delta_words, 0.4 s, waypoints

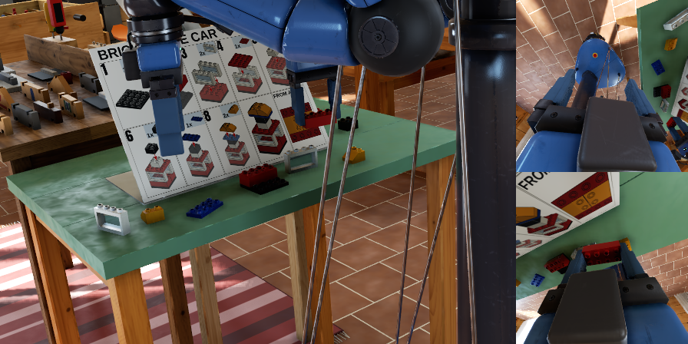R 78 367 1324, 0 100 1, 95 -1 31, 63. L -137 253 888, 0 100 0, -9 0 100, 94. Base. Camera 460, -3 34 94, 99 10 0

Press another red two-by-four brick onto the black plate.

R left 86 down 23 near 106 ccw 16 close 10 L right 0 tipaway 0
